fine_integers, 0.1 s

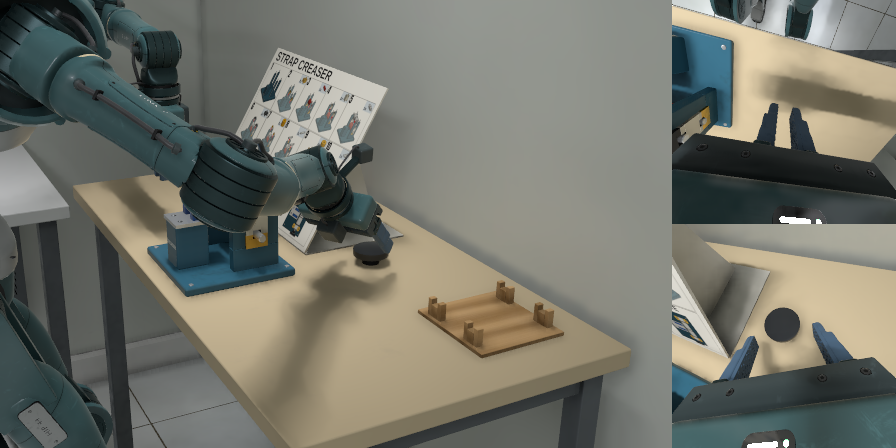R 524 -200 52, 61 35 -71, 50 -87 1, 77. L 308 116 105, -1 1 -100, 0 100 1, 18. Base. Camera -147 -1340 576, 45 82 -35, 88 -48 1
52401,-20032,5239,-26491,-7177,-10921,7651,30838,11560,10510,-26,-31268,-111,1785,0,0,0

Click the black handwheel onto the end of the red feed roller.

52864,-19649,4632,-26416,-7139,-11006,7651,30838,11562,10509,-23,-31261,-114,1785,2,2,0
